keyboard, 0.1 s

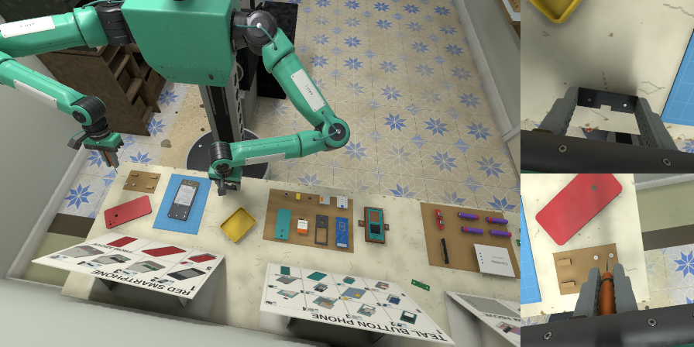R -538 792 481, -5 94 -33, -99 0 14, 15. L -134 897 441, 0 100 1, -98 0 17, 65. Base. Camera 1751, -1 88 48, 100 2 0

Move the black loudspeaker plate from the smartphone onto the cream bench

R> x15 L> d11 f6 s2 x5
